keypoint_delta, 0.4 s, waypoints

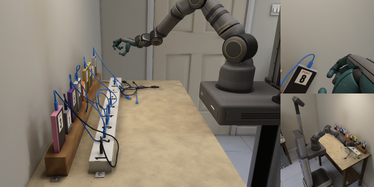R -119 241 1343, -65 76 -6, -71 -57 42, 14, tips 14 21 91, 14 58 92, 5 37 62. Base. Camera 1243, 0 33 95, 100 -1 0

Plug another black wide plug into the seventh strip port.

R508509477553527542548541507t500500500i500500500m500500499 B500500500
